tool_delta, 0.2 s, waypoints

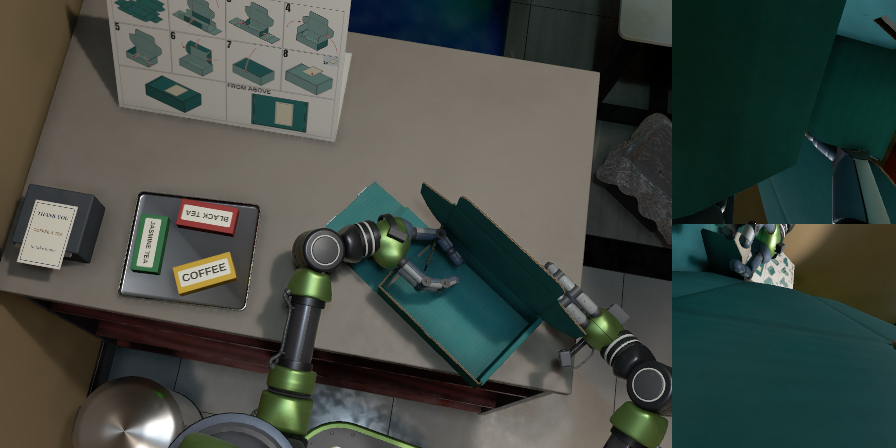R 343 1207 287, -68 -8 73, -20 -94 -29, 36, tips 0 -27 145, 12 26 146, -12 26 147. L 203 1290 316, 90 22 -37, 35 12 93, 21, tips 0 20 145, 12 -18 147, -12 -19 146. Base. Camera 1365, 0 96 29, 100 0 0

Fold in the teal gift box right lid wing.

R499499501500500500501t500500500i500500501m500500500 L510499504502497494499t500500500i500500500m500500500 B500500500
